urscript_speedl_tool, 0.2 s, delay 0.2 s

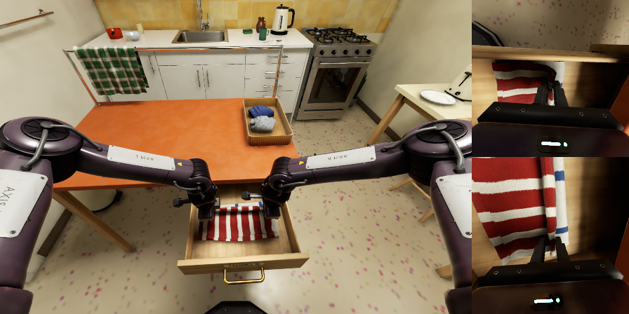R 118 660 352, -1 97 23, -4 -23 97, 20. L -101 661 344, -1 97 23, -4 -23 97, 13. Base. Head 0 46. Camera 1411, 0 72 69, 100 0 0

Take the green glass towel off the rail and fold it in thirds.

speedl(in_tool([-0.001, 0.023, 0.000, -0.07, 0.00, 0.00]), a=5) # right
rq_move(181) # right
speedl(in_tool([-0.001, 0.019, -0.002, -0.07, 0.00, 0.00]), a=5) # left
rq_move(180) # left
set_base([0.000, 0.000, 0.00])
set_head([0.00, 0.00])
